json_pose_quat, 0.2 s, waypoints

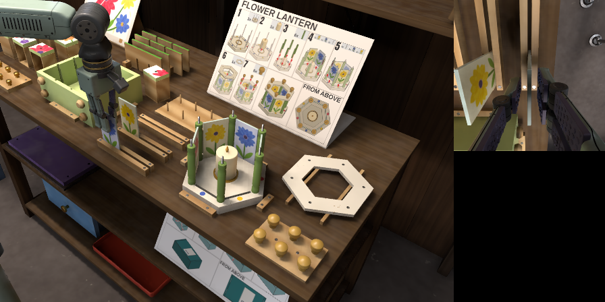R 592 -62 97, 0 0 -100, -92 40 0, 21. Camera -140 -526 701, 75 17 -64, 25 -97 4
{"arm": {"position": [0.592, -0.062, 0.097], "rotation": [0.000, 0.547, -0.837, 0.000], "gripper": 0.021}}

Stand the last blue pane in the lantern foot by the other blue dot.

{"arm": {"rotation": [0.000, 0.548, -0.837, 0.001], "gripper": 0.000}}
